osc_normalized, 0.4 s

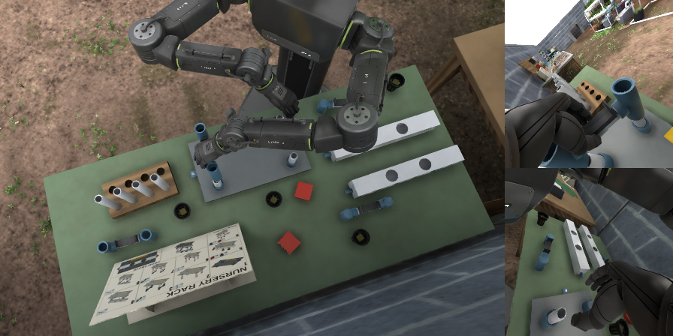R 296 62 197, -2 2 -100, 0 100 2, 48, tips 13 9 105, 18 70 106, 3 70 105, -11 70 102, -23 72 91. L 532 -71 163, 0 1 -100, -64 77 0, 16, tips 13 -24 104, 18 -53 106, 4 -52 105, -10 -51 102, -23 -50 91. Base. Camera 743 190 1215, -22 -12 -97, -46 89 0

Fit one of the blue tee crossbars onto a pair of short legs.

[0.004, 0.004, -0.002, 0.000, 0.000, 0.000, -0.20, 0.000, 0.000, 0.000, 0.000, 0.000, 0.000, 0.000, 0.000, 0.000, 0.000, 0.000, 0.000, 0.000, 0.000, 0.000, -0.001, -0.010, -0.019, 0.000, 0.000, 0.000, 0.96, 0.000, 0.000, 0.000, 0.000, 0.000, 0.000, 0.000, 0.000, 0.000, 0.000, 0.000, 0.000, 0.000, 0.000, 0.000, 0.000, 0.000, 0.000]
